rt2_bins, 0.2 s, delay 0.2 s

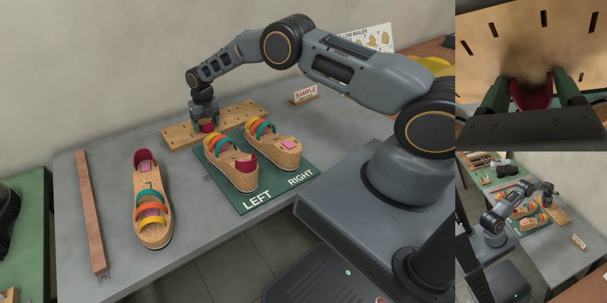R 648 144 35, 0 0 -100, -10 -99 0, 69. Base. Camera -24 498 555, 63 -41 -66, -58 -81 -5

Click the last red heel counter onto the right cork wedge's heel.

0 128 128 128 128 128 128 137 128 128 128
